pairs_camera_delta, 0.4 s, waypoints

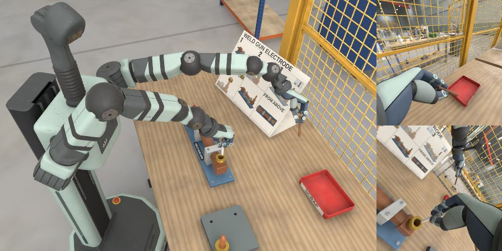R 120 66 1118, 7 69 72, 96 -25 15, 0, tips 13 31 104, 20 44 105, 6 45 105, -8 34 52. L 399 -19 1156, 2 100 4, -100 2 -1, 0, tips 12 -33 105, 21 -46 106, 5 -41 105, -8 -35 52. Base. Camera 1909, -2 -68 -73

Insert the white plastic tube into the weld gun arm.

R: position x=-1 y=+4 z=+3 rotation rx=+0.1 ry=-0.1 rz=+0.1 grip=-1 thumb thumb_x=-1 thumb_y=+4 thumb_z=-1 index index_x=-1 index_y=-2 index_z=-1 middle middle_x=+0 middle_y=-2 middle_z=-1 ring ring_x=+0 ring_y=+0 ring_z=+0 | L: position x=-1 y=+0 z=-1 thumb thumb_x=+2 thumb_y=-5 thumb_z=-2 index index_x=-1 index_y=+5 index_z=-2 middle middle_x=+0 middle_y=+1 middle_z=+0 ring ring_x=+0 ring_y=+0 ring_z=+0 | base forward=+1 left=+0 turn_left=+0.0
